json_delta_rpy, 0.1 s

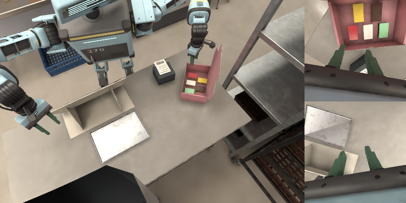R 583 -234 322, 25 19 -95, 73 -68 5, 45. L 248 513 173, 6 5 -100, 73 -69 1, 47. Base. Camera 921 140 1010, -47 7 -88, 20 98 -2

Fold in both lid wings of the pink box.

{"left": {"position": {"x": 7.8, "y": -4.9, "z": 0.7}, "rotation": {"roll": -0.2, "pitch": 0.0, "yaw": -0.6}}, "base": {"forward": 0.5, "left": 1.3, "turn_left": 0.8}}
